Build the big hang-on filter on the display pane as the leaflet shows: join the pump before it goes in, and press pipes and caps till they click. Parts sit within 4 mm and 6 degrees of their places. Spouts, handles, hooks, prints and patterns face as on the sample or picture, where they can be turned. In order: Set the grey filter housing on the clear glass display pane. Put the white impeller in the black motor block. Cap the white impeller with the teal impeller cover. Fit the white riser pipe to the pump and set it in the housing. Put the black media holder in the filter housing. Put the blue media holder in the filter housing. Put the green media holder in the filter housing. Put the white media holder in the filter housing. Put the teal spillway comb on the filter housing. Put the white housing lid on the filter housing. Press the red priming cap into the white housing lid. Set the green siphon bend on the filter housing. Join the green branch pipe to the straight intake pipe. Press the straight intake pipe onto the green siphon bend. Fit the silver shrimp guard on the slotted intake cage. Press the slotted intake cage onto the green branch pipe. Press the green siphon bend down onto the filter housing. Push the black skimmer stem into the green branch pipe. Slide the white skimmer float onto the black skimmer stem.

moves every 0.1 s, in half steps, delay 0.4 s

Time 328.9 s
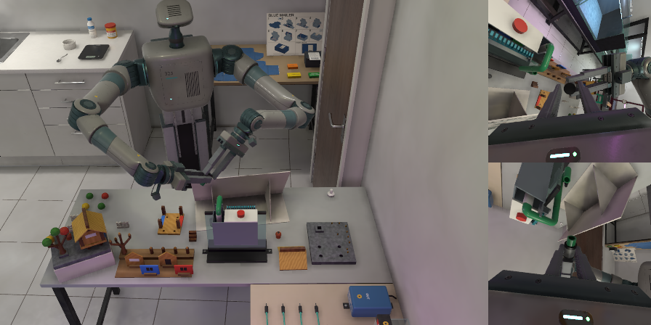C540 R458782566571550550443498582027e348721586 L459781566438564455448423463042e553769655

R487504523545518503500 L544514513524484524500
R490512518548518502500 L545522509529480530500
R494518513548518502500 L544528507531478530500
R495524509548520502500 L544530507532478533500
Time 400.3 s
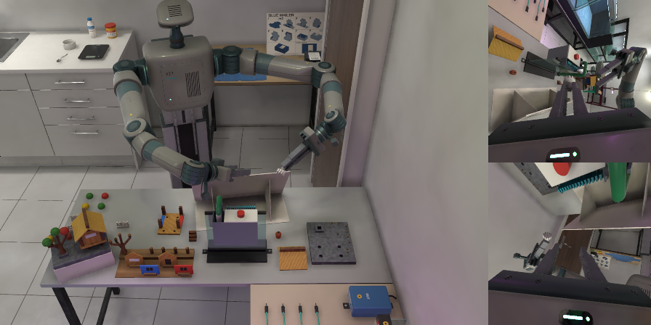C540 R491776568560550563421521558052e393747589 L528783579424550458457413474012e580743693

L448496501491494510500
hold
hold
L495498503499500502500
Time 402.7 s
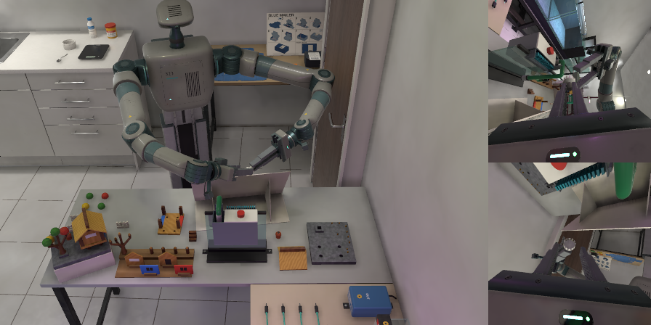C540 R495779572560550562422520559052e392750589 L500781578421525444479403485012e580753696

R497500503
R497498503500500500460
R497498503500500500460
R497498503500500500462
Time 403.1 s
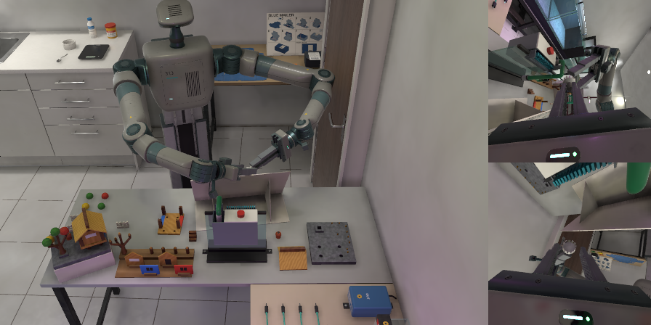C540 R498781575560550562422520559052e392751589 L500781578421525444479403485012e580753696

hold
L498496501501500498513
hold
hold
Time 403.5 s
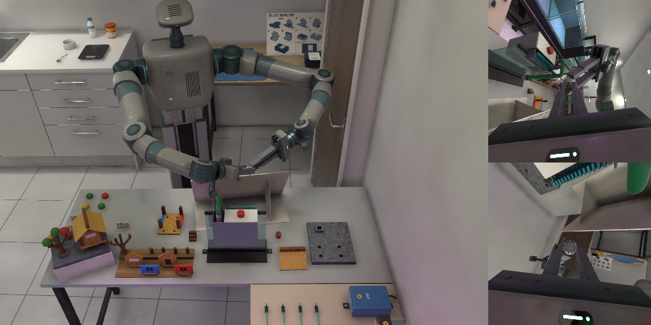C540 R498781575560550562422520559033e392751589 L500781578421525444479403485012e580753696

hold
hold
R493500502496498501500
R487502502489496501500 L498498501
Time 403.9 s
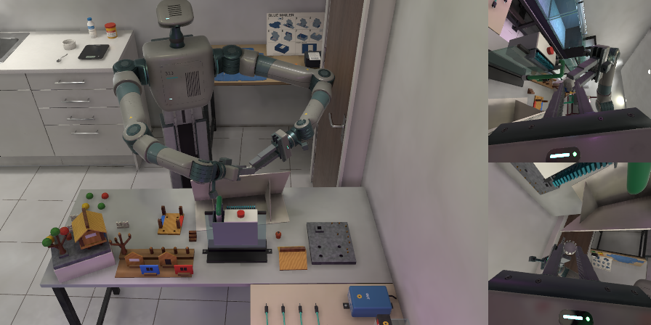C540 R498781575560550562422520559033e392751589 L500781578421526444479403485025e580753696

R479506502481492501500 L503496505
R470510501472488502500 L507494511499498502500
R463514499464486502500 L512492514503496503500
R457518497458482502500 L512494514508492507512
R455520497453482503500 L505498510515488513500
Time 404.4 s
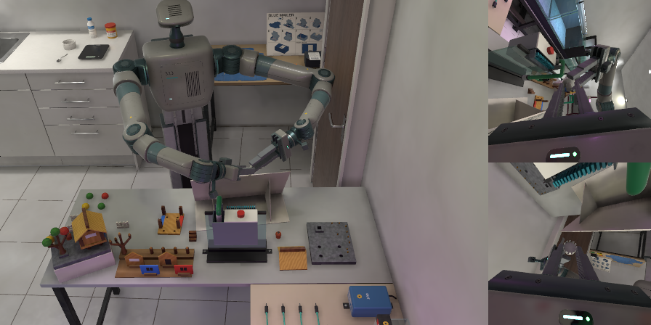C540 R497782575559552562421521558033e392751589 L500781578421526444479403485025e580753696

R453520496453482503500 L495504503522482517500
R453518496453482505500e453470490 L482508497527478523500
R454518494453480505500e454468492 L474512490530476524500
R454518494453480505500e456468493 L469512486530474526500
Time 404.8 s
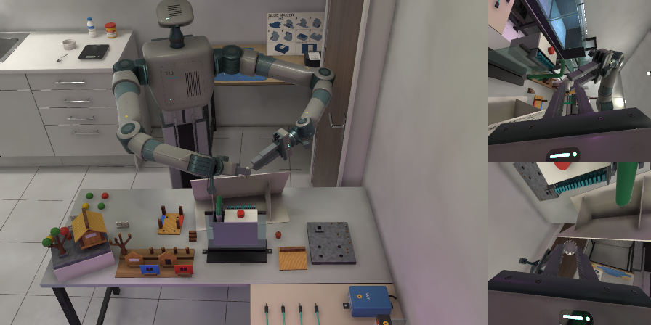C540 R492784575554563556417529548033e386748588 L502780579422526443481403483034e581752698

R456518495453480503500e461472492 L467514486532474526500
R456516493453482503500 L467514486532472526500
R456518495453482503500 L469516486532472526500
R456514493453482503500 L468516488532474526500
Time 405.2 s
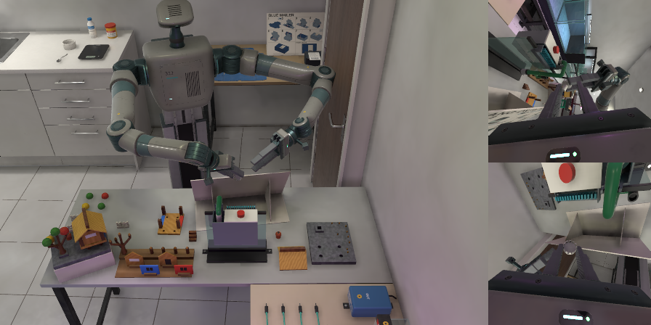C540 R485788574547578541412539527033e376743585 L500782579426525438496406466037e581750699

R454516492453480505500 L468516488532474526500
R456514493453480505500 L466516488534474527500
R457514491453480505500 L469516486534474525500
R457512491453482503500 L469518486534474525500
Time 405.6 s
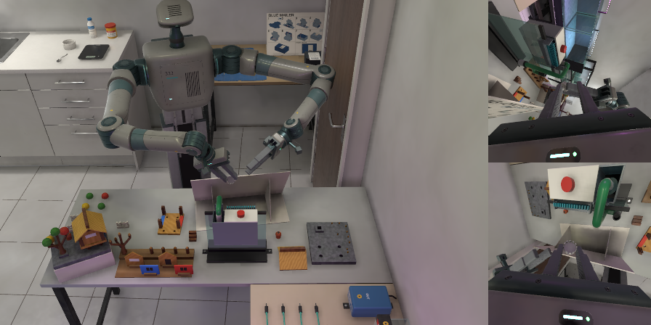C540 R479791573543587526410542510033e370739584 L495784576431526432514413453037e580748696

R457512491453482503500e458478502 L468518488532472524500
R456510493453482503500 L468518488532472526500
R458510494453480503500 L468518488532472526500
R458510494455482505500 L468518488532474526500
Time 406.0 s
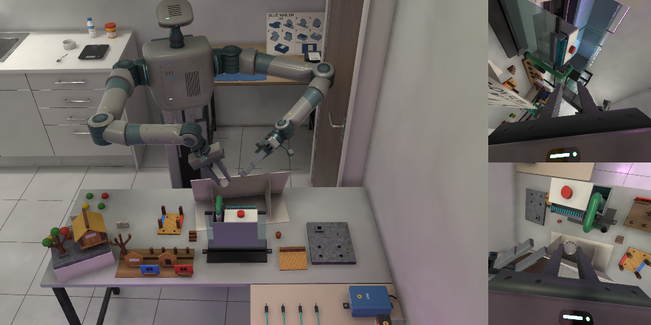C540 R472794571539592506409540489033e362736584 L491787574437529428534426442037e579742690

R461510492455482503500 L468518488534474525500
R459510492453482503500 L467520490534474525500
R458510494453482503500 L467518490532474524500
R460508494453480503500 L467520490532472524500
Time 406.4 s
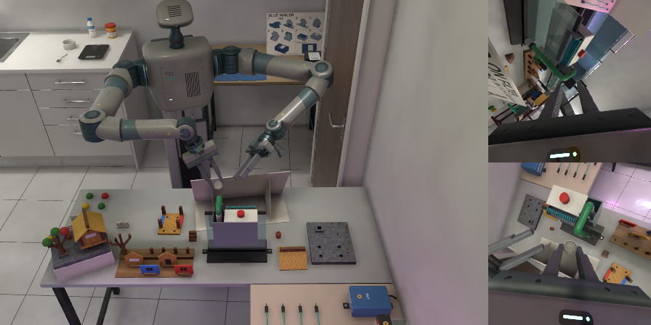C540 R466796570538591486410533470033e355732585 L486790572444533424553444436037e576737682

R462508495453482505500 L467518490532472526500
R467512490457482504500 L466518490532474526500
R475518486461484503500 L467518490532474526500
R490530476470488503500 L468518488529478523500
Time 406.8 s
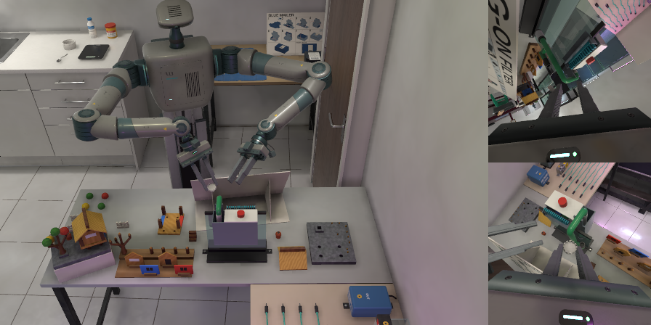C540 R459798568539585464414519452033e347732585 L481794569450540423571467437037e572734673

R504542468477492501500 L471518485524482518500
R515554463 L476516484517486513500
R523560465 L482514484
R521556473 L487510488
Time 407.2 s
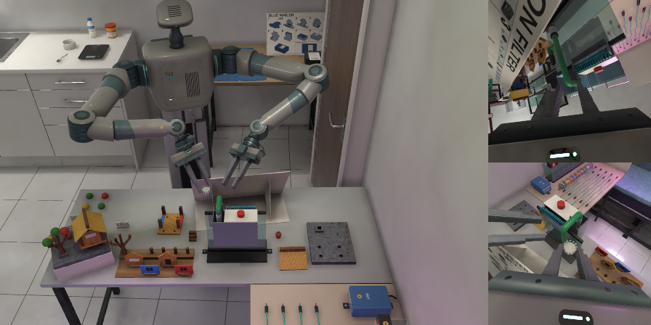C540 R454800566541576451419507442033e344734586 L476797568455546424581487444037e569733668

R513546483 L492506491
R507530492 L495502496
R501518498 L496500499500500500500
hold
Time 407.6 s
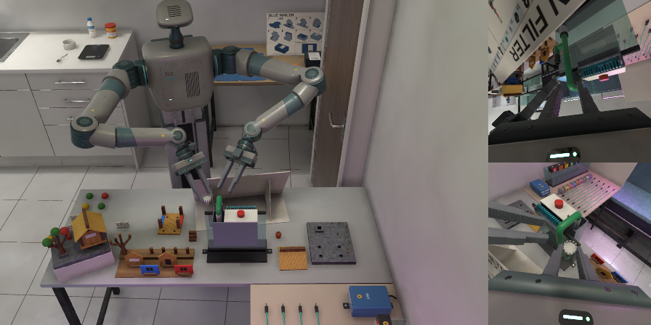C540 R456808560543572445421500439033e345741585 L472800565457551425587500450037e565734662

hold
hold
hold
hold
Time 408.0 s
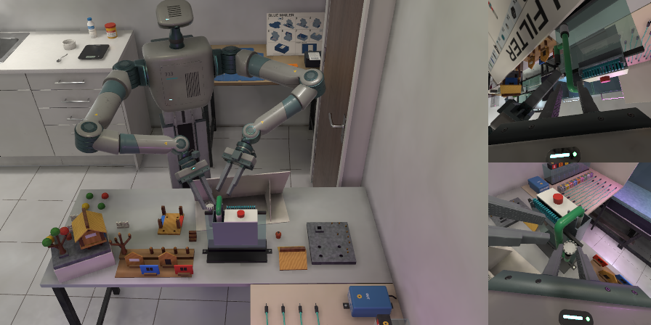C540 R458814558543571445421500439033e347745585 L471801564457551425587501451037e564735660

hold
hold
hold
R499498502
R502498501
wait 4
R497500503 L497504497498498499490
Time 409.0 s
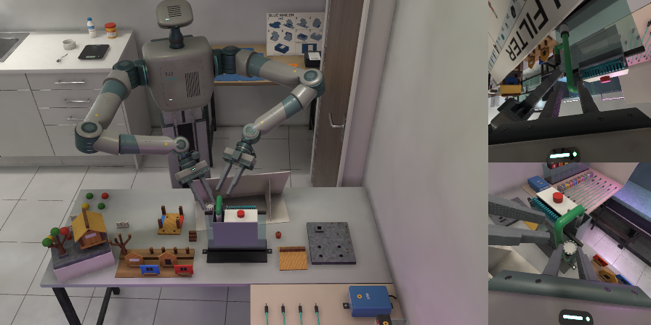C540 R458815558543571445421500439033e347746585 L471801564457551425587501451037e564735660

R497504503498500501500 L495510490
L489518480
R497502503 L484522470498498499500
L479524466
L479524466498500499500
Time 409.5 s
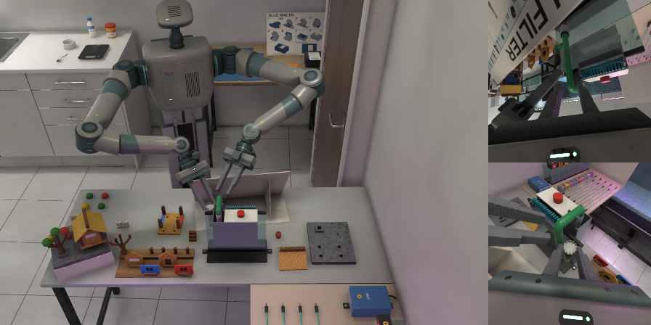C540 R458815558543571445421500439033e347746585 L471801563458551425587501451035e564735660

L483518474e477510472
L486510483e480506477
L494504492e488500486
Le492502491
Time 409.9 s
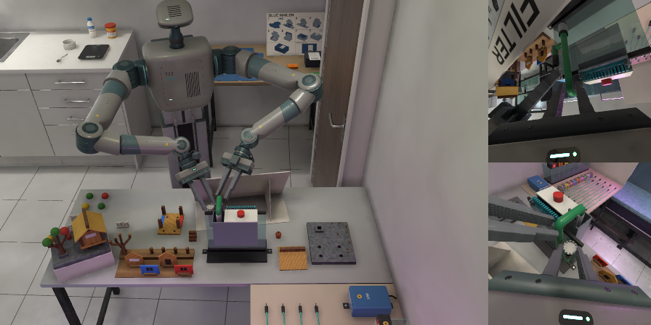C540 R458816558542571444421499439033e348746585 L469805559458550424588500452027e561739657

L498500499
hold
hold
L498498501500500500472
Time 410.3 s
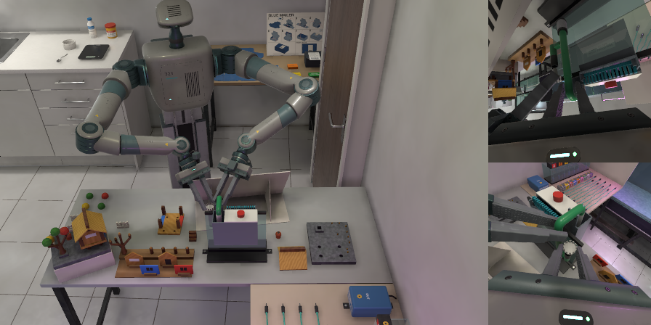C540 R458816558542571444421499439033e348746585 L467807555458550424588500452027e558740653

hold
hold
hold
hold
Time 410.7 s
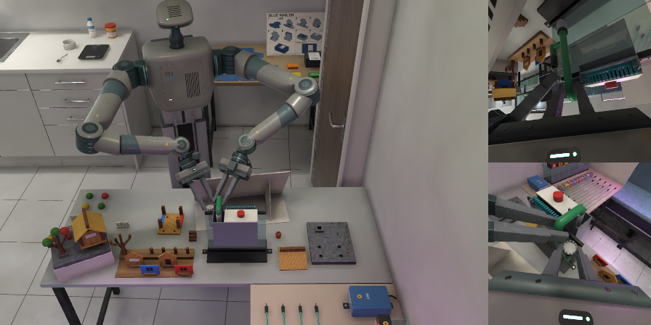C540 R458816558542571444421499439033e348746585 L467807555458550424588500452027e558740653

L497496503502500501500
hold
L495496503504500501500
hold
L498496501
hold
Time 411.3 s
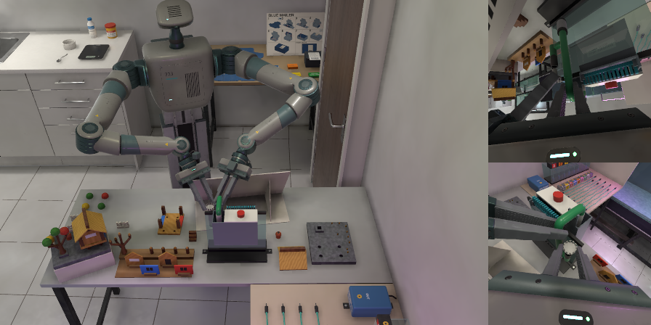C540 R458816558542571444421499439033e348746585 L467807555458550424588500452018e558740653

hold
hold
hold
R497500503
